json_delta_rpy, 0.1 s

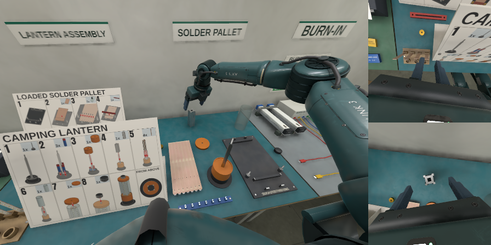R 646 -163 931, 31 13 -94, 34 -94 -1, 92. L 332 461 997, 17 -3 -99, -17 -98 0, 27. Base. Camera 113 -15 1276, 75 -14 -64, -18 -98 0

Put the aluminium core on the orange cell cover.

{"right": {"position": {"x": 1.2, "y": 0.7, "z": -10.1}, "rotation": {"roll": 0.0, "pitch": 0.1, "yaw": -0.6}, "grip": 0.50}}
